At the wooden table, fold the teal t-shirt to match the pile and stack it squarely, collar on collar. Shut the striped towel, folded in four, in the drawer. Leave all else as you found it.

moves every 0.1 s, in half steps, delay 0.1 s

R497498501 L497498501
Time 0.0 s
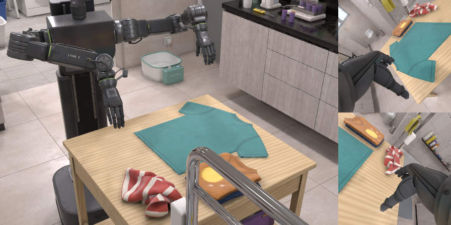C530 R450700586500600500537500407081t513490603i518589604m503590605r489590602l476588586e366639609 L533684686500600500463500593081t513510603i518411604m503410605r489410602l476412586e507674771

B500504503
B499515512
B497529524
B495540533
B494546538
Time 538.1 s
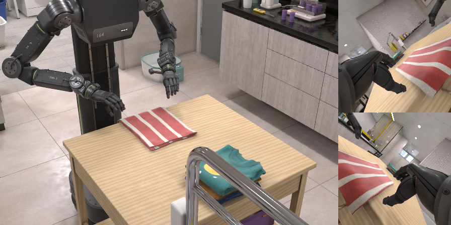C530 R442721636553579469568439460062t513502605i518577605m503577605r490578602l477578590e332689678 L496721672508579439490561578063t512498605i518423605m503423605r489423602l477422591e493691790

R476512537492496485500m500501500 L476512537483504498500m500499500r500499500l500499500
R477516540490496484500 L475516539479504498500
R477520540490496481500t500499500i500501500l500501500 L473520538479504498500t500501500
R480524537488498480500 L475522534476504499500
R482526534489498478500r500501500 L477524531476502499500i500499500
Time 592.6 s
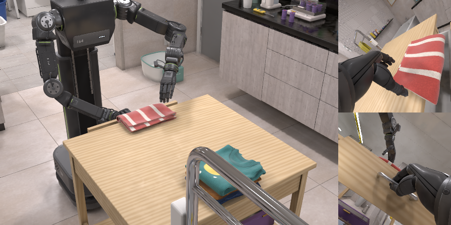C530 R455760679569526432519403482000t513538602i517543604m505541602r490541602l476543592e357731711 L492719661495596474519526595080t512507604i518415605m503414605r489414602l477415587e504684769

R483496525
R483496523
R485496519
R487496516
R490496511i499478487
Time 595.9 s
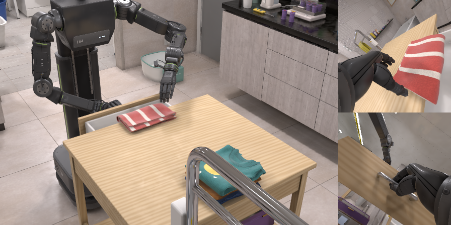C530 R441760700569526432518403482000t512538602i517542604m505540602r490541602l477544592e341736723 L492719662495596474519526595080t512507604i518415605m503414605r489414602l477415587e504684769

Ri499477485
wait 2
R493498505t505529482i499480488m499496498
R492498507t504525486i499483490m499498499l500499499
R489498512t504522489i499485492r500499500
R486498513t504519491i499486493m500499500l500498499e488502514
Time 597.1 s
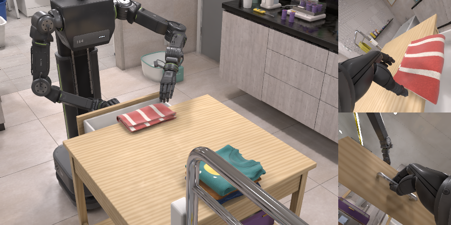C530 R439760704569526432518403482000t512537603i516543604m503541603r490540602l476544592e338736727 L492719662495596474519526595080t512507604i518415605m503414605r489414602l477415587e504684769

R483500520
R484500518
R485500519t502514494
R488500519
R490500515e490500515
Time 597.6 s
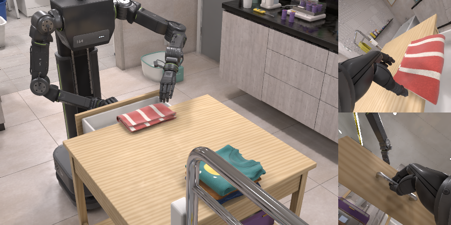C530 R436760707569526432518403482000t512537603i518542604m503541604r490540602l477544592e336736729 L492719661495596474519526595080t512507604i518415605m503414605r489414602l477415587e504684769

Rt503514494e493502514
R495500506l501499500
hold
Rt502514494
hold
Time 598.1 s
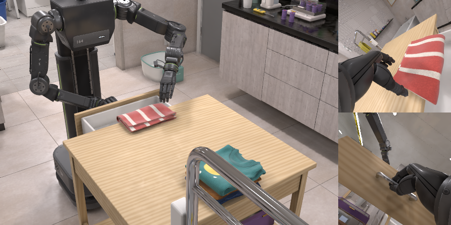C530 R435760709569526432518403482000t512537603i518542604m503541604r490540602l477544593e335736731 L492719661495596474519526595080t512507604i518415605m503414605r489414602l477415587e504684769

hold
R495500506
R494500508
R492500511t503514494
R490500515
R488500519
R485500519
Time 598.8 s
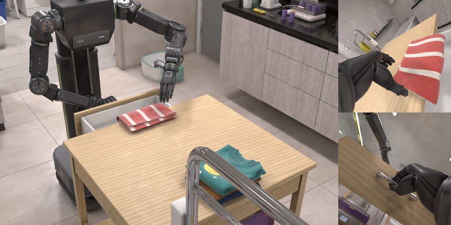C530 R434760710569526432518403482000t512537603i518542604m503541604r490540602l477544593e334736732 L492719661495596474519526595080t512507604i518415605m503414605r489414602l477415587e504684769

R485500519
R485500519e488498519
R487500520e489498526
R488500519e489498526
R489500517e490498519
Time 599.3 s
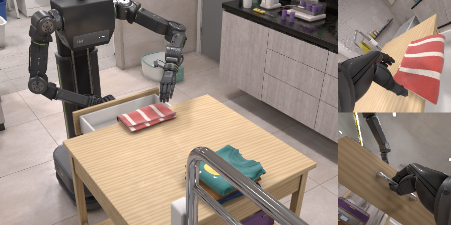C530 R432760713569526432518403482000t512537603i518542604m503541603r490540602l477543593e332736734 L492719661495596474519526595080t512507604i518415605m503414605r489414602l477415587e504684769

R491500513
R493500510
hold
hold
hold
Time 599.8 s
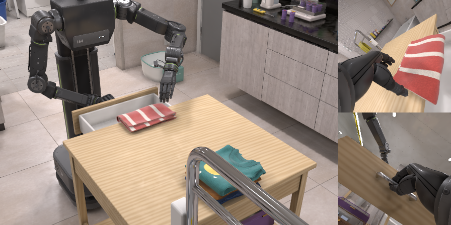C530 R431760715569526432518403482000t512537603i518542604m503541604r490540602l477543593e331736737 L492719661495596474519526595080t512507604i518415605m503414605r489414602l477415587e504684769

R495500506
R494500508
R492500511t504514494
R491500513
R490500515t502514494l501499499
R489500517
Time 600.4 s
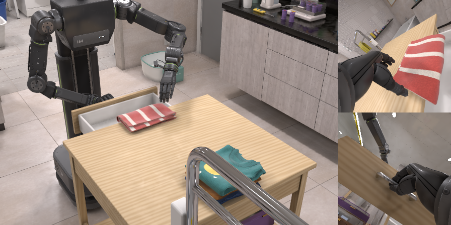C530 R430760716569526432518403482000t513537603i518542604m503541603r490540602l477543593e331735737 L492719661495596474519526595080t512507604i518415605m503414605r489414602l477415587e504684769

R487500516
R486500518l500501500
R486500518
R489500517
R491500513t504513494i498490495l500499499
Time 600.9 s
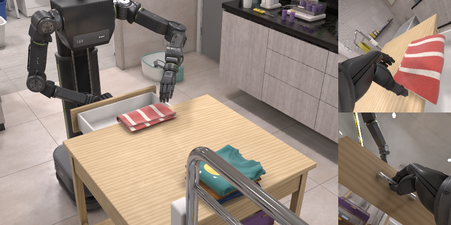C530 R428760719569526432518403482000t512537603i518542604m503541604r490540602l478544592e329735738 L492719661495596474519526595080t512507604i518415605m503414605r489414602l477415587e504684769

R492500511
Rt502514494l501500500
hold
hold
hold
Rt501507497i500495498m500499500
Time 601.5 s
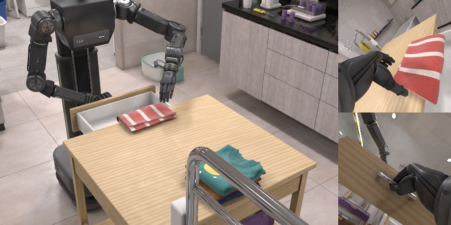C530 R428760720569526432518403482000t512537603i516543604m503541604r490540602l478545592e329735739 L492719662495596474519526595080t512507604i518415605m503414605r489414602l477415587e504684769

R496498503t501500500i500499500m500499500
Rt500499500i500501500m500501500r500501500l500501500
R496496503m500501500
Rm500502500r500502500
R497496501m500501500r500501500
R497494501t500496499i500505500m500507500r500507500l500505500
Rt501487500i500512501m500514501r500516500l499513500
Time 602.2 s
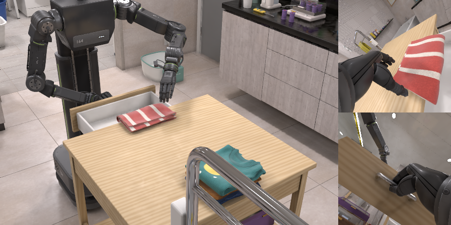C530 R427760720569526432518403482000t512534604i516544604m503543604r490542602l478545592e328735739 L491719662495596474519526595080t512507604i518415605m503414605r489414602l477415587e504684769

Rt501479500i501517501m500517501r500520500l499517500
Rt501484501m500513501
Rt500493500l500508500
Rm500503500
Rt500501500i500501500
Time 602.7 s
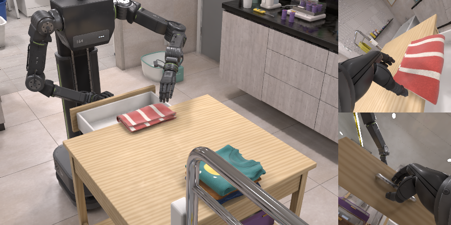C530 R427759720569526432518403482034t513515604i517561605m503561605r489563602l477563592e328735739 L491719662495596474519526595080t512507604i518415605m503414605r489414602l477415587e504684769

R498500504m500501500
R492498511
R483498523502500501500i500501500e484496521
R473498533m500501500e477492526
R469498538501500503500r500501500l500501500e473490526
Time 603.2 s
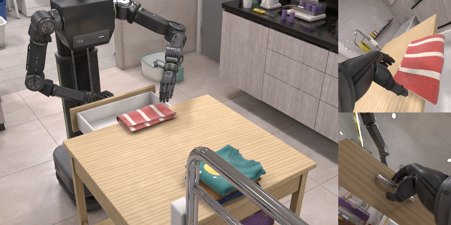C530 R426759722569526433519404481035t513515604i517563605m503562605r489563602l477565592e327735740 L491719661495596474519526595080t512507604i518415605m503414605r489414602l477415587e504684769

R467496537503500504500 L497498505498498499500
R468494531503500504500t500499500i500501500m500501500r500501500 L495500509497498501500l500500501
R470488518504500505500r500501500 L493500512495496502500
R473478504506498505500t500498500i500502500m500502500r500502500l500502500 L493500517493494501500m500501500r500501500
R469462490509496509500r500501500 L492500519490492502500
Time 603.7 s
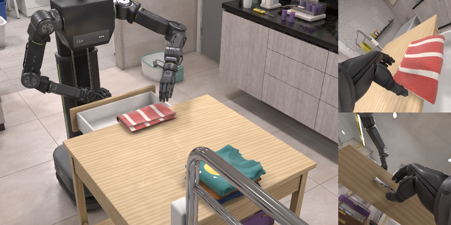C530 R420758728568530433522405479037t512515604i517564605m503564605r489564602l477566592e321732744 L491719663495596472518528594080t512507604i518415605m503414605r489414602l477415587e504684770

R463446480511494510500t500498500i500502500m500502500r500502500l500502500 L492500520490492502500i500501500
R455430474511492513500 L489500521490492502500
R451422469511490513500t500497500i500502500m500502500r500503500l500502499 L488502523488492501500t500499500m500501500
R453420464511490513500i500502500r500502500 L487502525486492502500
R458424460511488513500t500497500i500503500m500502500r500502500l500503500 L489502526486490502500r500501500l500501500
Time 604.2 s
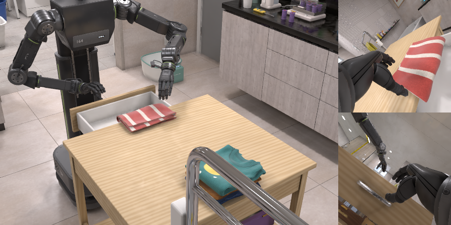C530 R412747724568541439531409473042t512512604i517567605m503567605r489567602l477568592e307726740 L490720666496594465512535593078t513506604i518416605m503415605r489415602l477415587e506686776

R468428445510486512500i500503500m500503500r500502500l500503500 L488502527485490503500
R478430430510486512500t500498500r500502500 L488504527485490503500t500499500i500501500m500501500
R493438419509486509500t500497500i500503500m500503500r500503500l500502500 L486504527483490502500l500502501
R506446415507486508500i500502500 L486506527481490501500r500501500
R520456415505488507500t500496500i500503500m500504500r500504500l500503500 L487506525481490501500
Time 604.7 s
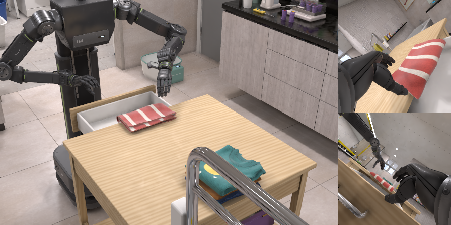C530 R407734711569551449541414470050t512508604i518571605m503570605r489571602l477573592e295715729 L487720671497589455505545589076t513505604i517417605m503416605r489416602l477417588e505692784

R529464418503490506500t500498500m500502500r500502500 L485506524479490500500i500501500m500501500e483542536
R539470417502492505500t500496500i500504500m500504500r500504500l500503499 L486506522480490499500
R545476415503494504500t501498500i500502500m500502500r500502500l500501500 L486508522480490499500t500499500r500501500
R547482414503496504500t501496500i500503500m500504500r500504500l500503499 L487508520480490499500
R548486412503496504500t500498500m500502500r500502500 L487510520479490500500m500501500l500501501
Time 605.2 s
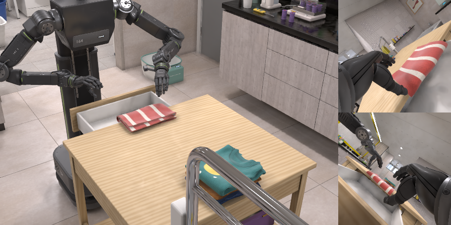C530 R414728694570556456547417470058t512504604i518575605m503575605r489575602l477577591e297713717 L485722675501582443499557582074t513504604i517418605m503417605r489417602l477418589e502701791

R549488415t500497500i500503500m500503500r500503500l500502499 L488510519479490500500
R550492418m500501500r500501500 L488512519480492499500i500501500r500501500l499500500
R549496424t500498500i500502500m500502500r500502500l500502499 L489514517480492499500l500499500
R549498429t500498500i500502500 L489514517480492499500t500499500
R547500432m500502500r500502500l499504498 L490514515480492499500
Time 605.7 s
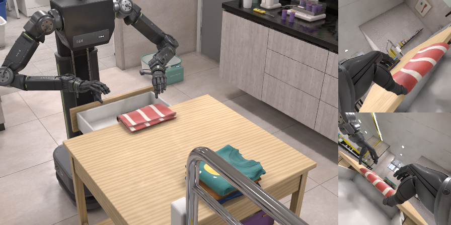C530 R424726678570557458549418470065t513501604i518578605m503578605r489578602l477577591e306716708 L483724678505574433495567574073t513503604i517419605m503418605r490418602l477419589e494712797

R545502436t500498500e550510461 L491514513481492497500m500501500
R543504439i500501500 L490514511483494498500
R541506443i500501500m500501500r500501500 L492514511483494498500r500501500
R539506448 L493514510485494499500
R536506453l500504499 L493512510486494497500
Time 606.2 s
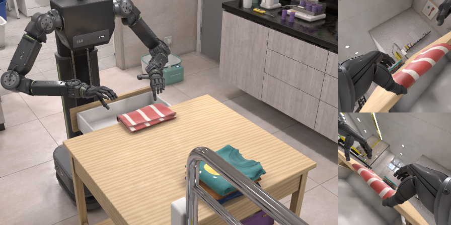C530 R433727665570557457549418470069t513499604i518580605m503580605r489580602l477578591e316718701 L481726680509565425492576565071t513502604i517419605m503419605r490418602l477418589e483722802

R533506459 L494512508488496498500
R530506464 L495510506489496499500i500501500
R527506469 L495510504489496499500
R522504475 L495508504
R513504484 L495504504494498499500
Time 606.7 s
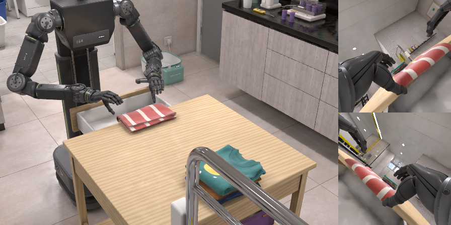C530 R440729657570557457549418470069t513499604i518580605m503580605r489580602l477581589e324720698 L480728681511559420491581558071t513502604i517420605m503419605r490419602l477418589e474728804

L498502504
R504500497
hold
hold
R499498502
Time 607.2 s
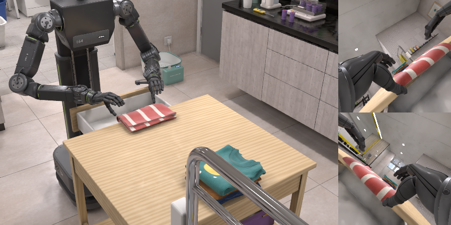C530 R441729655570557457549418470069t513499604i518580605m503580605r489580602l477581589e326721698 L480729681512557419491582557071t513502604i517420605m503419605r490419602l477418589e470730804

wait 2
R499500502
Re501494503 Le498492499
Re503492506 Le496488500
Re505490512 Le491484500
Re507492517 Le488484498
Re508492523 Le485482499
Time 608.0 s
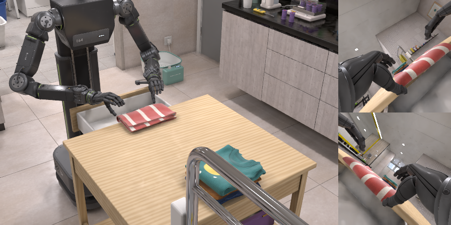C530 R441729655570557457549418470069t513499604i518580605m503580605r489580602l477581589e326720698 L480729681512557419491582557071t513502604i517420605m503419605r490419602l477418589e470728804

Re510492528 Le481480497
Re512492533 Le480478496
Re514494537 Le480476496
Re520494544 Le478474495
Re524498553 Le476472494
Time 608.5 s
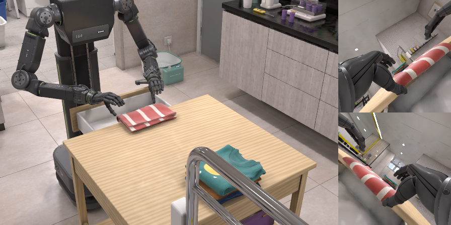C530 R441729655570557457549418470069t513499604i518580605m503580605r489580602l477581589e328718704 L480729681512557419491582557071t513502604i517420605m503419605r490419602l477418589e466724804

Re528496558 Le476470494
Re516478529 Le477470492
Re504460497 Le477470492
Re497448476 Le478470491
R497500501e496446469 Le478470491
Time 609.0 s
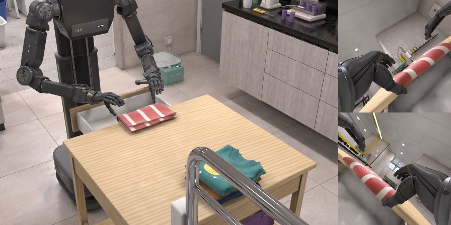C530 R441729655570557457549418470069t513499604i518580605m503580605r489580602l477581589e332715711 L480729681512557419491582557071t513502604i517420605m503419605r490419602l477418589e462719803

Re499448472 Le480470492
Re501452476 Le481472490
Re504458480 Le482472491
Re504462484 Le485474490
Re505468487 Le487478491
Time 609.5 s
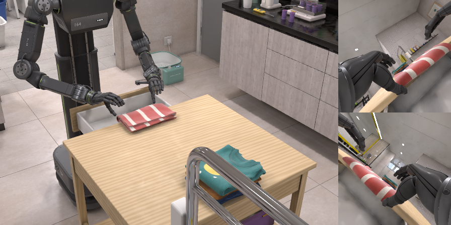C530 R441729655570557457549418470069t513499604i518580605m503580605r489580602l477581589e331705706 L480729681512557419491582556071t513502604i517420605m503419605r490419602l477418589e457713801

Re506472489 Le490480493
R499498502
R499496502e505482494 Le494486495
Re505486496
L499496502
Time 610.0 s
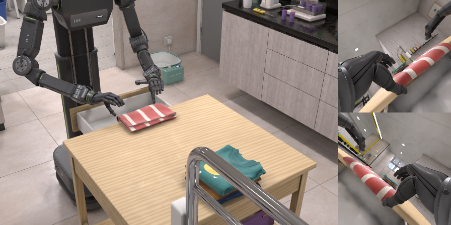C530 R441729655570557457549418470069t513499604i518580605m503580605r489580602l477581589e332700704 L480729681512557419491582557071t513502604i517420605m503419605r490419602l477418589e455709800

hold
hold
hold
R502500501 L499500497
R504504500 L500502496
R507506499 L500504491
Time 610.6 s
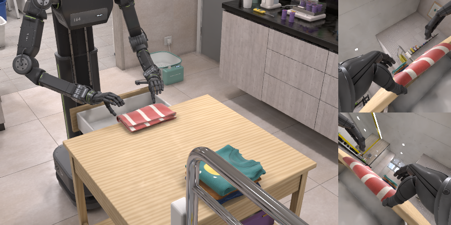C530 R441729655570557457549418470069t513499604i518580605m503580605r489580602l477581589e333699704 L480729681512557419491582557071t513502604i517420605m503419605r490419602l477418589e455708800

R508510497 L501506489
R511512497 L503506486
R513512493 L504508484501500498500t500499500l500501500
R514514491 L503508481
R515516492 L503510481t500499500i500501500r500501500l499500500
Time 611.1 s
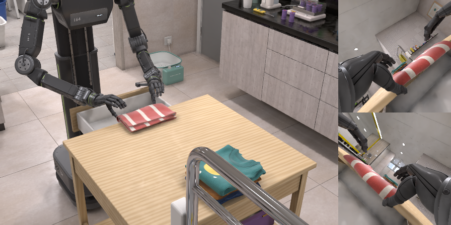C530 R444732654570557457549418470069t513499604i518580605m503580605r489580602l477581589e335699702 L481731678512557419491582557070t513502604i517420605m503419605r490419602l477419589e455708796

R516516490 L503512481t500499500m500502500l500500501
R516516490l500499500 L506512480t500498500i500502500m500503500r500502500l500501501
R517516489 L506512480m500502500
R517514489t500501500i500499500m500499500r500499500l500499501 L506510480m500502500r500502500l500502501
R517510489l500498501 L506508480
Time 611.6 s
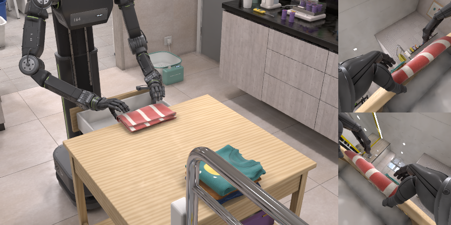C530 R447735652570557457549418470069t513499604i518580605m503580605r489580602l477580589e340698700 L482733674513557419492582557066t513500604i517422605m504421605r490421602l477420590e454708791

R515506488 L506506480t500499500i500502500m500501500r500502500
R515504490l499500500 L505504482i500501500m500501500
R513502489l500501500 L506502485t500498500i500502500l500501500
R512500490 L505502487t500499500i500501500
R511498492t500502500r500498500 L504498488t500497500i500503500m500503500r500503500l500502501
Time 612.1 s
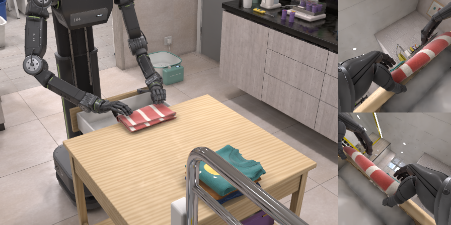C530 R450737649570557457549418470067t513499604i518579605m503579605r489580602l476580590e345697698 L483735670513557419492582557063t513498604i517423605m504423605r490423602l477422590e455707786

R506496497i500498500m500498500 Lt500495500i500504500m500501500l500502501
R503494499t500503500i500497500m500497500l500498501 L500496500t500487500i500508501m500504500r500507500l500506501
R499492502t500505500i500498500m500498500r500495500l500495502 L499494502t500497500i500503500m500504500r500503500l500504501
R497492501t500513500i500494500m500497500r500494500l500495502 L498494504t500490500i500506500m500504500r500506500l500506500
R497492501t500503500i500496500m500496500r500497500l500498501 L500496504t500501500i500501500r500502500l500502500
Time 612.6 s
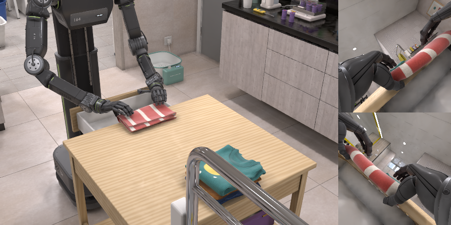C530 R451736648570557457549418470060t513504604i518577605m503577605r489575602l477576591e347697697 L483734669513557419492582557049t513490604i517430605m504427605r490428602l477427592e455707784

Rt500511500i500494500m500495500r500496500l500496500 L500496504t500498500i500504500m500505500r500505500l500504500
R498494504t500499500i500498500m500498500r500498500l500499500 L499498506m500505500
R498494504t500502500i500495500m500495500r500495500l500496500 Lt500496500i500505500m500505500r500505500l500504500
R496492503t500501500i500495500m500495500r500495500l500496500 L499498506m500505500r500504500l500504500
R495492502t500504500i500495500m500493500r500495500l500493500 L499498506t500494500i500503500m500502500r500505500l500505500
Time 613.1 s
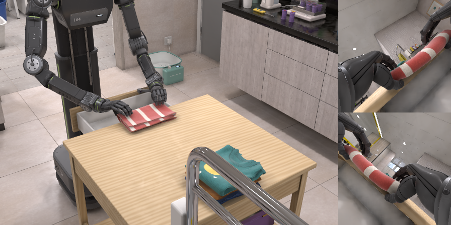C530 R451735649570557457549418470046t513511604i518569605m503571605r489569602l477571592e346697698 L483734669513558419492582557039t513486605i517436605m504434605r490435602l477433592e455707785

Rt500504500i500495500r500495500l500496500 L499498506t501480495i500511498m500506499r500505500l500505500
R495494502t500504500i500495500m500495500r500495500l500496500 L499498506t500497500i500503500m500504500r500503500l500503500
Rt500504500i500495500m500495500r500496500l500496500 Lt500490498i500506499m500504499r500505500l500505500
Rt500506499m500498500r500495500l500495500 Lt502481493i500512497m500507498r500505500l500505500
Rt502524493i500487497m500494498r500495500l500495500 Lt502477491i500513496m500508498r500505500l500505500
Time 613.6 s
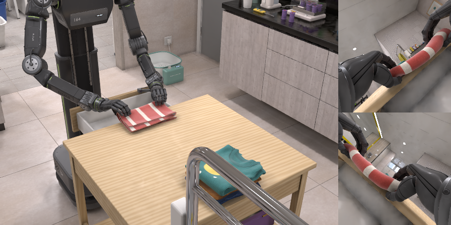C530 R450734648570557457549418470034t513516604i518562605m503563605r489563602l477564592e345697698 L483734670513558419492582557023t513476603i517442605m504440605r490441602l477439592e455707786

Rt504536485i499480494m500490497r500495500l500495500 Lt501490497i500507499m500505500r500504500l500504500
Rt502526490i499484495r500495500l500496500 Lt500498500i500505500r500504500l500504500
Rt500510497i500491498m500495500r500495500l500495500 Lt500500501i500504500m500501501
Rt500504500i501493499m500498501r500495500l500495500 Lt499501501r500504500l500503500
Rt499501501i501494500r500495499 Lt499501501i500503500m500501500l500503500
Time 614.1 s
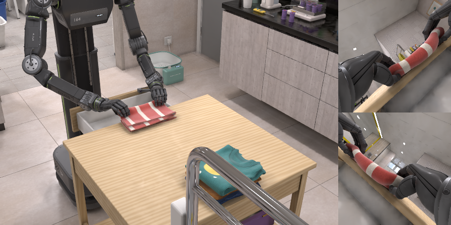C530 R450734649570557457549418470010t514533601i517555604m503556604r489555603l477556592e345697698 L483734670513558419492582557011t514469603i518446605m504445605r490447602l477446592e455707786

Rt499500500i500495499r500495499l500497500 Lt499501501i500502500r500503500
Rt499500500i500496499l500497500 Lt499501501
Rt499499500r500496500 Lm500501500r500503500l500501500
Rt498499501i500497500 Ll500501500
Rt499503499i500496499m500498500 Lt499500500r500501500
Rt499507499i500495499 Lt500501500i500500499r500498500l500498500
Rt500513496i500492497m501496499 Lt499500500i500501500m500502500r500499500l500498500
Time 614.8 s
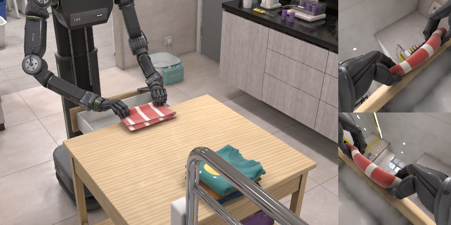C530 R450734649570557457549418470014t514527604i518553605m503554605r489550603l477551592e345697698 L483734670513558419492582557014t513473604i518447605m504446605r490450603l477450592e455707786

Rt501517494i499490497m501495499 Lt500492498i500504499m500501500r500502499l500501500
Rt501517494i499489497r501498499l500499500 Lt501483495i500509498m500503499
Lt502479492i499511496m500504498
Ri500489496m500495498r500497499l500498500 Li499511496m500505498r500502500
Rt501517493i500488496r500496499 Ll500501500
Rm500494498 Lt502483493
hold
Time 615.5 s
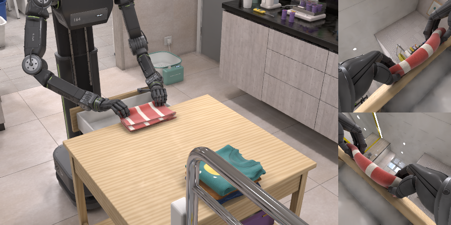C530 R450734649570557457549418470009t514530603i518552605m504552605r489550603l477548592e345697698 L483734670513557419492582557008t513468603i517449605m503448605r489451603l477451592e455707786

Rl500499500
hold
Rr500496499
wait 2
R499494502501500503500 L499494502
R499490502 L499490502502500501500
R499486502503500504500i499488496 L499486502
R499482502 L499482502504500502500r500502499
R499478502503500504500 L499478502504500500500
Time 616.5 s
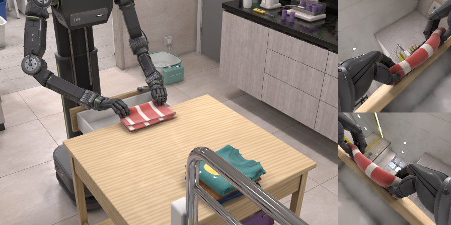C530 R450733649569558458550419470009t514530603i518552605m504552605r489549603l477548592e344697698 L483733670512558420492581558008t513468603i517449605m503448605r489451603l477451592e456707787

R498474504504500505500r501497499 L498474504506500501500
R499472502503500506500 L498470504506500501500
R500468504503500506500t501517493e500524538 L498468504508500502500
R506462505503498506500e521540572 L500466504508500502500
R502460505503498506500e544554609 L497466505508500502500
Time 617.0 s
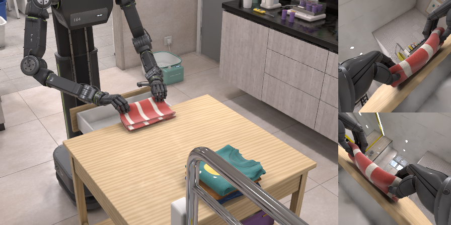C530 R450728649567562460553422468009t514530603i518551605m504551605r489549603l477548592e342699701 L483728670512562423491578561008t513468603i517449605m503448605r489451602l477451592e460706790

R498458504503500506500 L497466505509500500500
R490464502504502509500e586540629 L497466505511500501500
R486470502506502510500t500518493e581524604 L497464505511500501500
R484476501507502513500 L497464505512500502500
R487474502507502513500m500495498l500499500 L495466506512502502500
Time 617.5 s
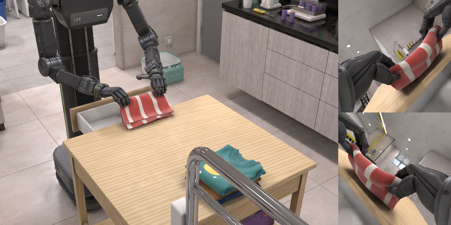C530 R451720650564567462558426466009t514530603i518551605m504551605r489548603l477548592e354708723 L483721671512567427490574567007t513468604i517449605m503448605r489451602l477451592e469703792

R489472503507502513500r500497499e536500530 L495466506512502502500
R493470505507502513500i499488496e527498517 L494468508512502502500
R493470505508502511500e518498509 L494470508512500502500i500511497e552466500
R493472505506502510500e514498503 L494472508512500502500
R493474505506502510500i499488496e509498500 L495474509512500502500r500502500
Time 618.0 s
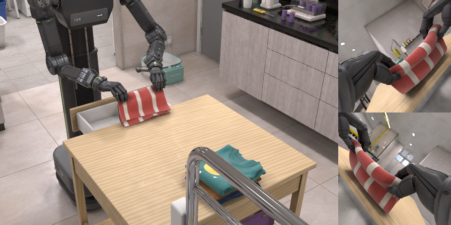C530 R449715650558574465563432462009t514529604i518551605m503551605r489548603l476547592e362709730 L482715672510573433489568573007t513468604i518449605m504448605r489452602l477451592e479697793

R495476506504500509500e506498497 L496476507511500501500t502482492i499511496m500505498l500501500
R495478506504500509500e502498492 L496478507509500500500
R495482506503500506500e498498490 L496482507508500502500
R495486504503500506500e497500489 L497486505506500501500
R495490502e496500491 L497490505
